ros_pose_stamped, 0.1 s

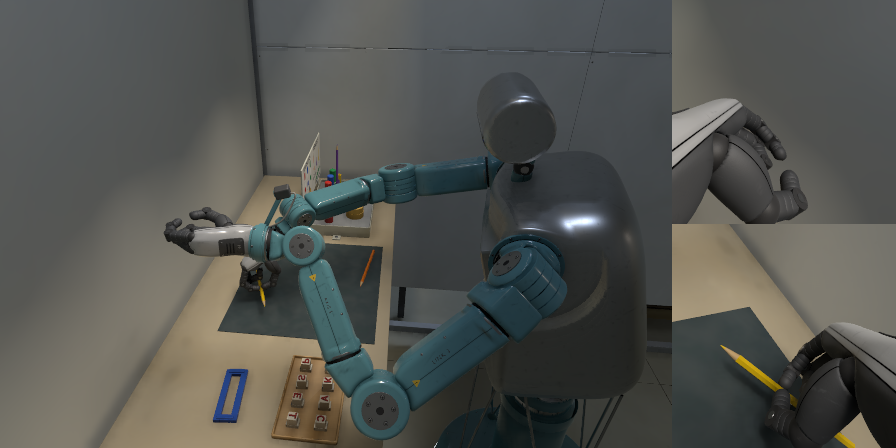R 689 75 26, -2 4 -100, 86 51 0, 0, tips 18 37 105, 19 54 107, 6 44 64. L 695 311 358, 90 -43 7, -43 -90 2, 7, tips 18 -31 106, 18 -63 108, 6 -44 74. Base. Camera 213 941 776, 27 -82 -50, -95 -30 -1
right_pose: {position: {x: 0.6891, y: 0.0746, z: 0.0261}, orientation: {x: -0.497, y: -0.868, z: -0.013, w: 0.018}}
right_gripper: {position: 0.0000}
right_thumb: {thumb_x: 0.0176, thumb_y: 0.0369, thumb_z: 0.1054}
right_index: {index_x: 0.0193, index_y: 0.0544, index_z: 0.1074}
right_middle: {middle_x: 0.0065, middle_y: 0.0438, middle_z: 0.0645}
left_pose: {position: {x: 0.6954, y: 0.3105, z: 0.3585}, orientation: {x: 0.668, y: -0.144, z: 0.711, w: 0.165}}
left_gripper: {position: 0.0069}
left_thumb: {thumb_x: 0.0177, thumb_y: -0.0313, thumb_z: 0.1060}
left_index: {index_x: 0.0179, index_y: -0.0628, index_z: 0.1080}
left_middle: {middle_x: 0.0064, middle_y: -0.0437, middle_z: 0.0743}
base: {forward: 0.0000, left: 0.0000, turn_left: 0.000}

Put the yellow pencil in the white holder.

right_pose: {position: {x: 0.6746, y: 0.0516, z: 0.0563}, orientation: {x: -0.495, y: -0.865, z: -0.039, w: 0.069}}
right_thumb: {thumb_x: 0.0176, thumb_y: 0.0397, thumb_z: 0.1044}
right_index: {index_x: 0.0196, index_y: 0.0521, index_z: 0.1062}
right_middle: {middle_x: 0.0064, middle_y: 0.0438, middle_z: 0.0644}
left_pose: {position: {x: 0.6955, y: 0.3100, z: 0.3584}, orientation: {x: 0.668, y: -0.144, z: 0.711, w: 0.165}}
left_gripper: {position: 0.0073}
left_thumb: {thumb_x: 0.0177, thumb_y: -0.0311, thumb_z: 0.1066}
left_index: {index_x: 0.0179, index_y: -0.0627, index_z: 0.1079}
left_middle: {middle_x: 0.0064, middle_y: -0.0438, middle_z: 0.0744}
base: {forward: -0.0001, left: 0.0001, turn_left: 0.000}
